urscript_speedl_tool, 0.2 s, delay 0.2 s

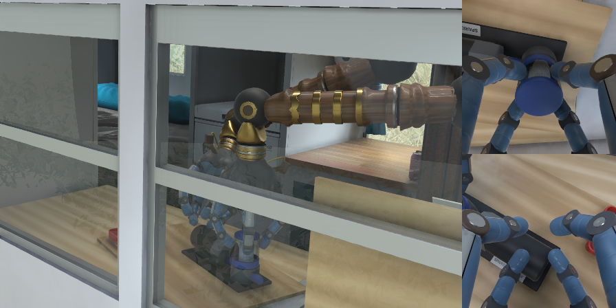R -52 429 1254, -31 69 -65, -44 51 74, 43, tips 0 -32 179, 31 0 178, 0 31 179, -32 0 179. L 55 434 1121, 1 100 0, 100 -1 0, 48, tips 0 34 179, 34 0 179, 0 -34 179, -34 0 179. Base. Camera 538, 1 22 98, 100 -5 0

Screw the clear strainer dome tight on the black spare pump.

speedl(in_tool([0.000, 0.000, 0.000, 0.00, 0.00, 0.00]), a=5) # right
rq_move(199) # right
set_thumb([0.000, 0.000, 0.000]) # right
set_index([0.000, 0.000, 0.000]) # right
set_middle([0.000, 0.000, 0.000]) # right
set_ring([0.000, 0.000, 0.000]) # right
speedl(in_tool([0.002, -0.005, -0.001, 0.03, -0.04, -0.39]), a=5) # left
rq_move(210) # left
set_thumb([0.000, 0.070, 0.034]) # left
set_index([0.094, 0.003, 0.045]) # left
set_middle([0.007, -0.105, 0.050]) # left
set_ring([-0.101, 0.000, 0.049]) # left
set_base([0.000, 0.000, 0.00])
